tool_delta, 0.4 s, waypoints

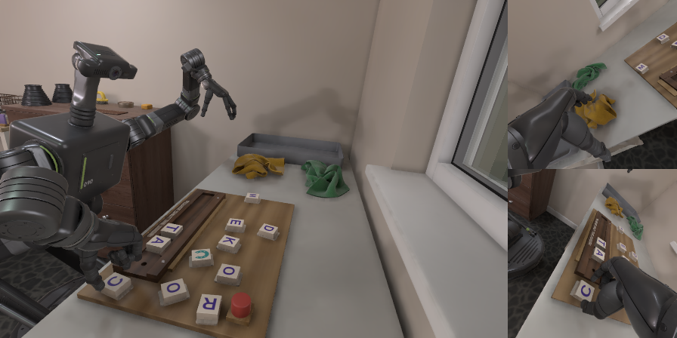R -236 361 393, 0 100 1, 38 -1 93, 26, tips 15 18 124, 14 75 125, 6 44 73, -10 39 64, -22 40 57. L -133 169 1052, 0 100 0, -98 0 19, 96, tips 15 12 123, 21 -106 124, 4 -106 125, -13 -107 122, -28 -104 102. Base. Camera 412, 2 34 94, 100 -6 0

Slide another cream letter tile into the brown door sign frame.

R500500504501500500501t500500500i500499500m500500500r500501502l500500502 L500500500 B500500500
